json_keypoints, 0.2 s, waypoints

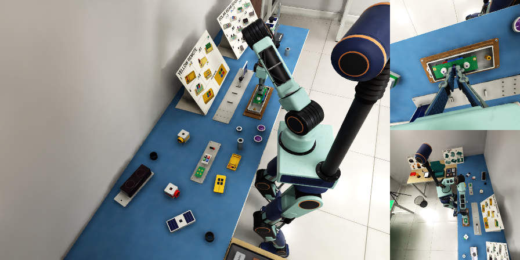R 185 -457 873, 1 -1 -100, 23 97 0, 7. Base. Camera 231 797 2036, 18 -61 -77, -98 -19 -8
{"arm": {"points": [184.2, -456.2, 993.0, 181.9, -469.9, 873.1, 188.2, -443.9, 873.0]}, "base": [0.0, 0.0, 0.000]}

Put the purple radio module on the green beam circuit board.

{"arm": {"points": [185.0, -456.8, 983.1, 182.8, -466.6, 863.1, 187.4, -447.2, 863.1]}, "base": [0.1, -0.1, 0.000]}
